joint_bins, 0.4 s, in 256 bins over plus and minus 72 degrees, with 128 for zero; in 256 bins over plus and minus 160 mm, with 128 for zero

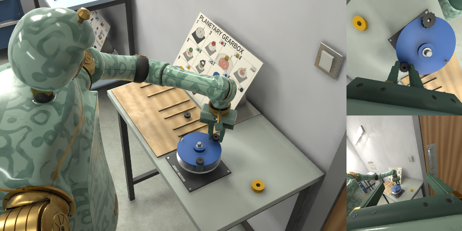R joints 21 60 22 107 -73 87 -64, 414 -332 1318, 39 92 -7, 92 -39 -6, 110. L joints 44 44 -45 95 97 -119 142, 467 302 917, 0 0 -100, -92 39 0, 25. Torso joints 397. Base. Camera 256 -589 1867, 5 73 -69, 100 -7 0

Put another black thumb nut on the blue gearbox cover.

128 128 127 128 128 128 128 255 128 127 128 126 127 129 126 29 128 128 128 128
